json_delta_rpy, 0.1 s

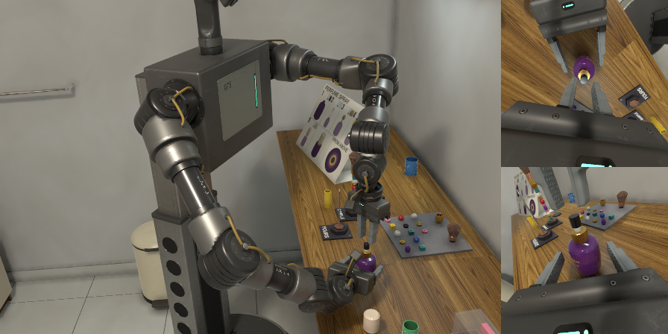R 496 -17 52, 5 97 -24, 100 -5 0, 80. L 496 3 137, 0 0 -100, -89 45 0, 28. Base. Camera 821 -1089 907, -47 76 -44, 87 50 -7

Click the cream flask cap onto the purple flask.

{"right": {"position": {"x": 0.5, "y": -11.0, "z": 6.3}, "rotation": {"roll": -1.8, "pitch": 0.2, "yaw": 0.0}}, "left": {"position": {"x": 0.3, "y": 17.8, "z": 11.0}}}
